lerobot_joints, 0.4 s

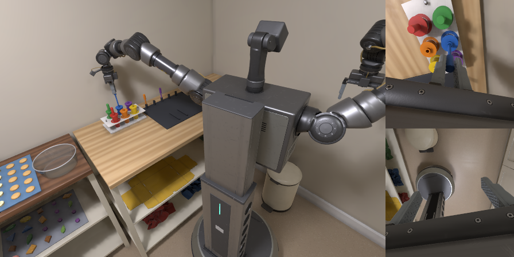R joints -31 140 54 119 -75 40 160, 427 -310 272, 0 0 -100, 0 -100 0, 110. L joints 23 128 -92 56 -52 61 1, -56 854 216, -1 1 -100, 63 78 0, 15. Torso joints 686. Base. Camera -635 -289 754, 60 54 -59, 63 -77 -7
{"right_j1.pos": -31.3, "right_j2.pos": 140.3, "right_j3.pos": 54.1, "right_j4.pos": 118.6, "right_j5.pos": -75.4, "right_j6.pos": 40.0, "right_j7.pos": 159.9, "right_grip.pos": 100, "left_j1.pos": 23.4, "left_j2.pos": 127.8, "left_j3.pos": -91.8, "left_j4.pos": 55.6, "left_j5.pos": -52.1, "left_j6.pos": 61.2, "left_j7.pos": 1.3, "left_grip.pos": 13, "t1.pos": 686.0, "forward.pos": 0.0, "left.pos": 0.0, "turn_left.pos": 0.0}

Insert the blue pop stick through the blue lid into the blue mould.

{"right_j1.pos": -31.3, "right_j2.pos": 140.2, "right_j3.pos": 54.1, "right_j4.pos": 118.6, "right_j5.pos": -75.4, "right_j6.pos": 40.0, "right_j7.pos": 159.8, "right_grip.pos": 100, "left_j1.pos": 24.9, "left_j2.pos": 127.4, "left_j3.pos": -91.9, "left_j4.pos": 56.5, "left_j5.pos": -52.2, "left_j6.pos": 59.3, "left_j7.pos": 1.7, "left_grip.pos": 8, "t1.pos": 686.1, "forward.pos": 0.0, "left.pos": 0.0, "turn_left.pos": 0.0}
